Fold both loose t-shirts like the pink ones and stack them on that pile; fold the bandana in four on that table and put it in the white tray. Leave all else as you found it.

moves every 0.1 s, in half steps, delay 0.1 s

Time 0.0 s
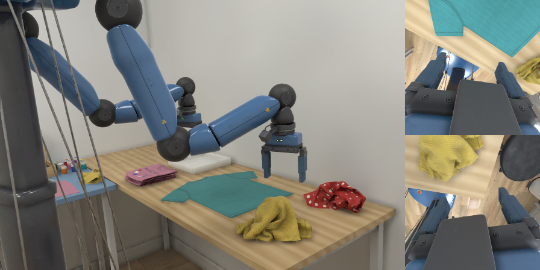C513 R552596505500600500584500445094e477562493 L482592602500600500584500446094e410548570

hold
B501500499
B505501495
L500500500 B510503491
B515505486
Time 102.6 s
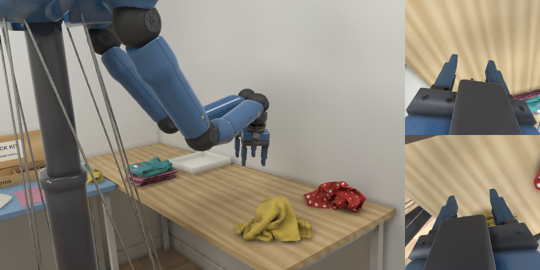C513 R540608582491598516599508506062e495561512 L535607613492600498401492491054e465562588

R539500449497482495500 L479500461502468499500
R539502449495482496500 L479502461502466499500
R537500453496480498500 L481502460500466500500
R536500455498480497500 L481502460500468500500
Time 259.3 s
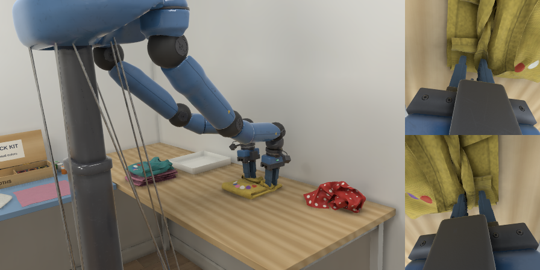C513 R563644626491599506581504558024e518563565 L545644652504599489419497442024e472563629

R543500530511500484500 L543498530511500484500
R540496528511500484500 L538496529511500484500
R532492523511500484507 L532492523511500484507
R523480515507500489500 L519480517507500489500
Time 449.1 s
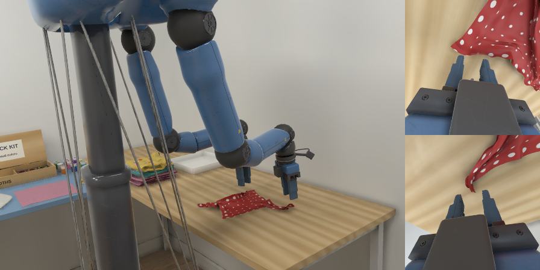C513 R570634569510599505477497597037e516572503 L533638617505600496431500427033e462578580

R487496501501530506500 L475496482499512498500
R479498501503530505505 L478498483499510498503
R472498500503530505500 L477498481498508501500
R465498500501530506500 L477496481498510501503
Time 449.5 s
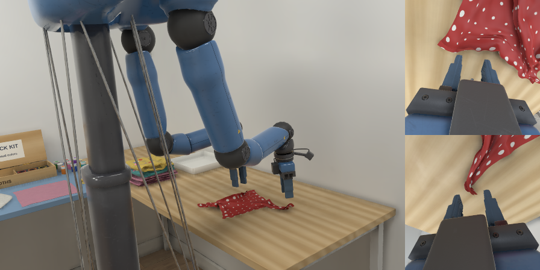C513 R567634569506600505501495600042e515573502 L528637613505600494425500434039e456579577

R461500500500530504500 L477498481499510498500
R459500501500530504504 L479498484499510498503
R456498500501530506500 L479498484500508500500
R456498500501530506500 L481498483500508500503
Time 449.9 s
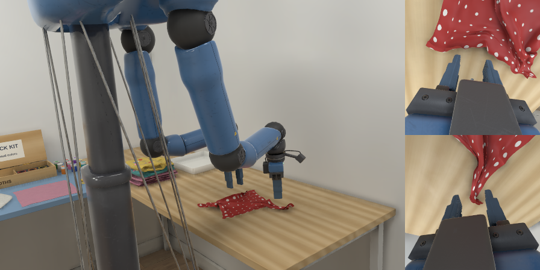C513 R558633569504600505524495597046e512574500 L523636609505600493420500440045e451579574

R456500500501530506500 L480500482500510500500
R456500500501530506505 L481500483497510499503
R457500502503530505500 L481500483497510499500
R460500503503530505500 L481500483499510498500
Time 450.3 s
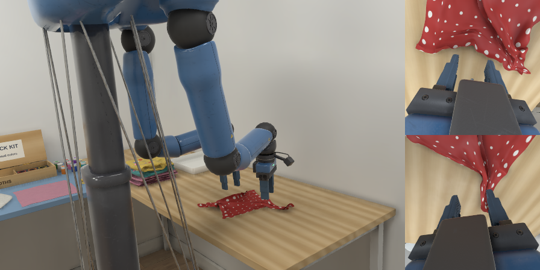C513 R548633569500600505546495589051e508575498 L519636605505600492416500445051e446579571

R459502501501530506500 L479500480500510500500
R454504501501530506503 L480502477500510500503
R452508501501530506500 L480504477499510498500
R453510502501532506500 L480506477497510499500
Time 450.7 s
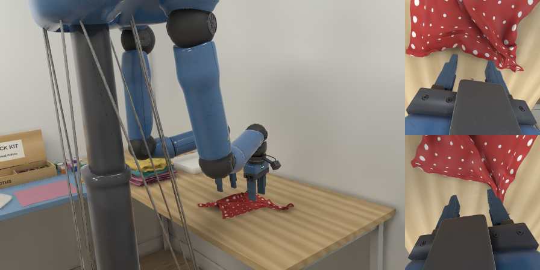C513 R539634570498600507566496575054e504577495 L514637600505600491412500452054e441579569

R454512504501532506500 L481508479498510501500
R457514502503530505504 L483510482500510500504
R467516503503530505500 L486512485499510498500
R478520502501528506500 L491514489499510498500
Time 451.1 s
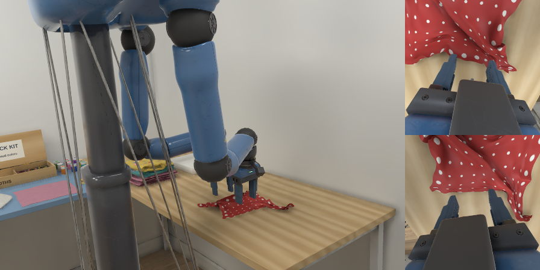C513 R529637570496599509582498557058e501578491 L510639596505599490409500459058e437579567

R488526500501520506500 L496522493
R496530500502510503500 L499528498500502500500
R500528500 L500528500500502500500
R500522500 L500522500
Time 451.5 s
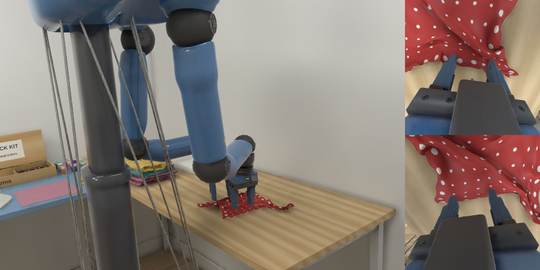C513 R527643570494599511589500546058e500578490 L510644595505599490407500463058e435578566

R500512500 L500512500
R500504500 L500504500
hold
hold
R500500500
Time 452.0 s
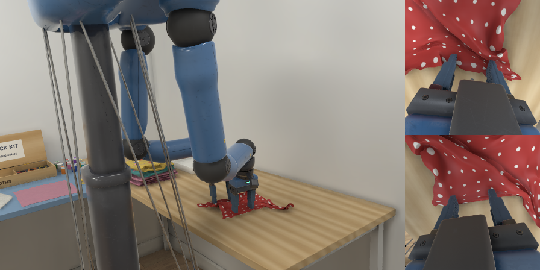C513 R527645570494599511589500547058e501578490 L510646595505599490407501463058e436578566

R497508506 L498504501
R494512513 L498510501
R497504511 L498510501
R499498503 L500506500
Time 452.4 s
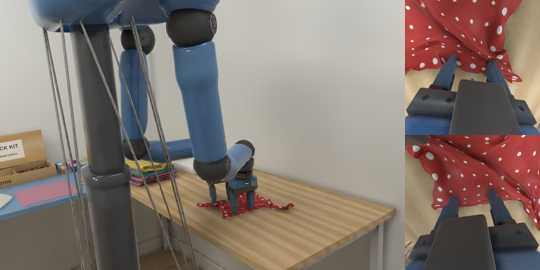C513 R526647572494599511588500547058e501578492 L509648595505599490407501463058e436578566

hold
R500502500
R500504500
hold
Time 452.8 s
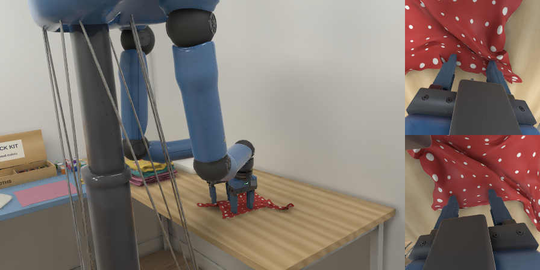C513 R526647572494599511589500547058e501577492 L509648595504599490407500463058e436578566

hold
hold
R501500497 L498504501
R505502492 L498504504
R508504486 L495504508
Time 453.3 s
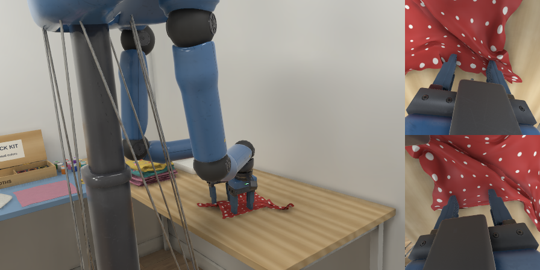C513 R526647572494599511588500547058e501577492 L509648595504599490407500463058e436578566

R511504479 L495504512
R515502475 L495504515
R515504475 L493506516
R515506475 L492506514
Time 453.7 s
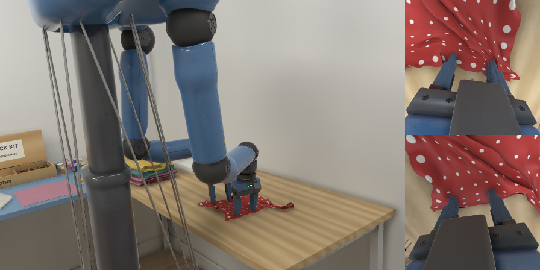C513 R529648567494599511588500547058e500578489 L508648598504599489407500463058e436578566

R516508472 L493506516
R515508470 L493506516
R515510470 L493506516
R516510472 L493506516
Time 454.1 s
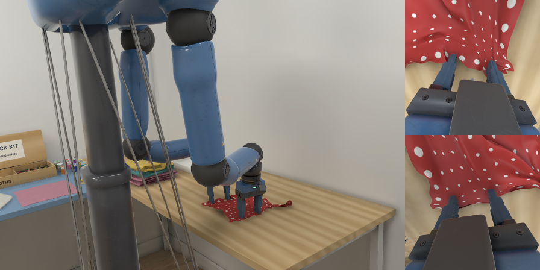C513 R532648562494599512588500547058e500579485 L507648601504599489407500463057e437578566

R515510470 L495506515
R514510473 L495506515
R512510477 L495506512
R507510484 L498506508
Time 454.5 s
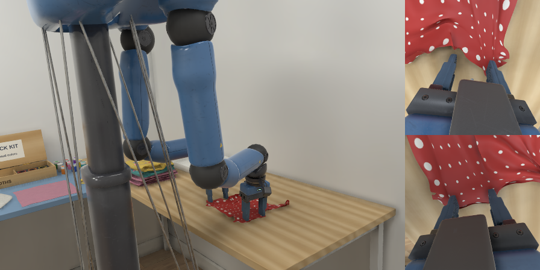C513 R535648557494599512588500547058e499579482 L505648604504599489407500463057e438579565

hold
hold
hold
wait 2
R501498497 L499494503
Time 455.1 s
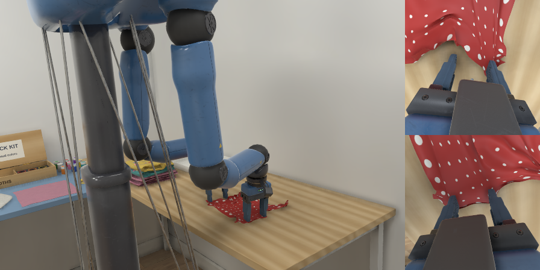C513 R536648555494599512589500547058e498579481 L505648604504599489407500463058e438579565

R501486495497500499500 L499482503499500498500
R504470495 L498470504
R505462492499502498500 L495462508
R509464488 L491462512
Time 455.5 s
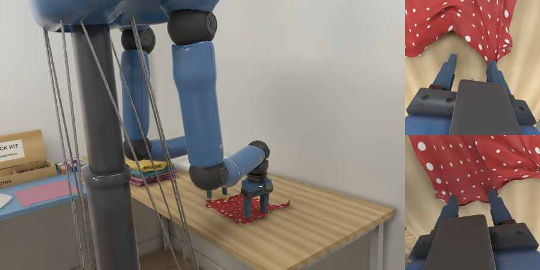C513 R536643554494599510589500546058e498579480 L505643605505599489407500463058e437579565

R514468485 L490468518
R521472481 L487474526
R527476475 L486476536
R530482473 L483482538
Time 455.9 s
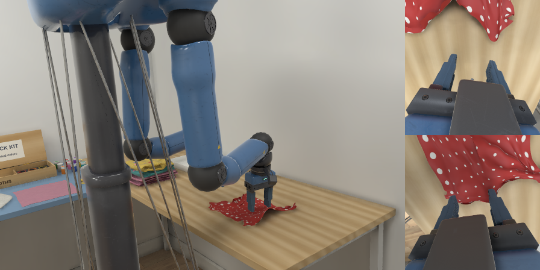C513 R540636550495599510589500546058e497579479 L502636610505599489407501463058e438579564

R530488473 L484488535
R523494477 L487492529
R516496484 L490496522
R508498490
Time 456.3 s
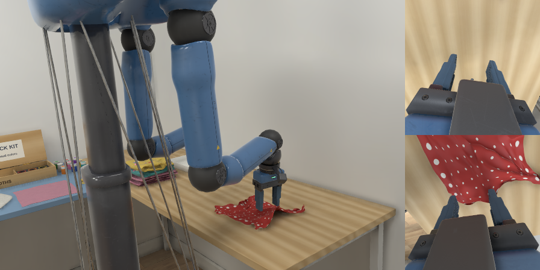C513 R546634545495599510589500546058e497579478 L499634617505599489407501463058e441579565

L498500504
hold
hold
hold
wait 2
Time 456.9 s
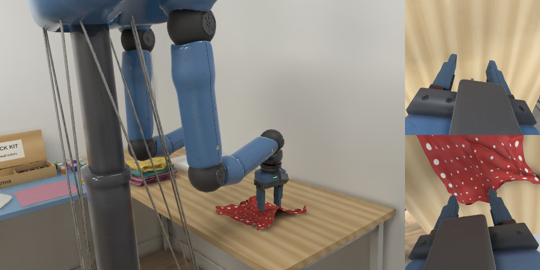C513 R547634544495599510589500546058e497579478 L498634618505599489407500463058e442579566

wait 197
R500500500 L508498490500498500500
R500502500500498500500 L517498478500496500500
L525496467501494502500
R500504500 L532496460501492502500
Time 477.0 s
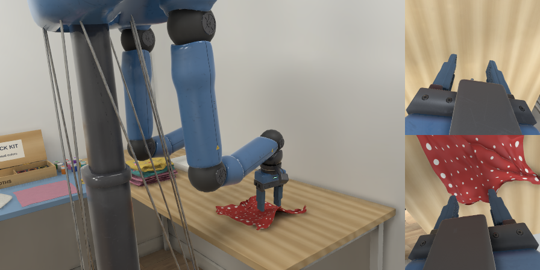C513 R547634544495599510589500546058e497579478 L500633616505599489408500462058e441579566

R500506500498498501500 L535498456501490502500
R500506500 L535498456503490501500
R500506500499498498500 L534498459502490499500
R500508500 L533500457500490500500
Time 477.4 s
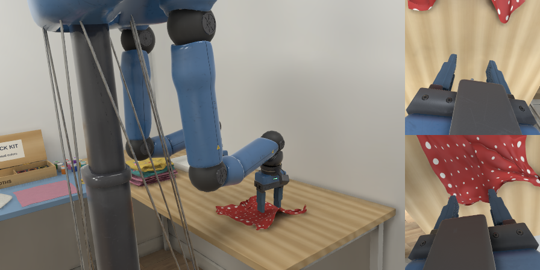C513 R547635544494599509588501547058e498579479 L508633607504600491411500455058e439579567

R500508500 L533500457500492500500
R500508500500498500500 L535500456501492502500
R500510500497496499500 L537504453501492502500
R500512500496496498500 L538508450503492501500
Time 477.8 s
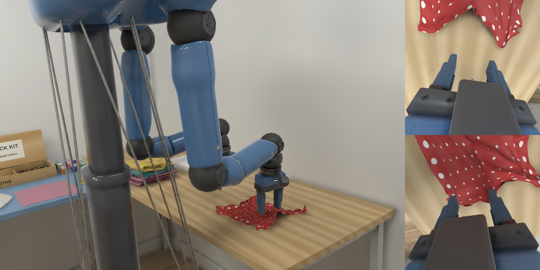C513 R547637544495599509588500548058e497579478 L515633597504600493414500449058e440579569

R500512500496496498500 L537512453503492501500
R500514500496496498500 L534516455500494500500
R500516500496496498500 L527520463500494500500
R500516500496496498500 L520524474501494502500
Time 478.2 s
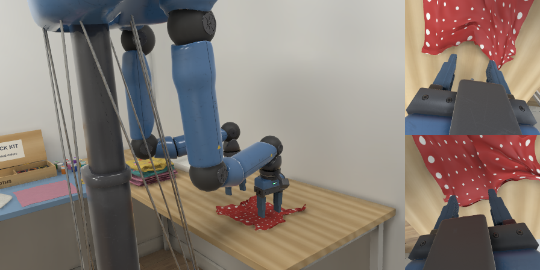C513 R547640544496600506586500551058e498579479 L523636586503600495417500444058e444579571

R500518500 L511530484
R500518500 L505536492
R499516498 L501532497
R499510498 L500524500
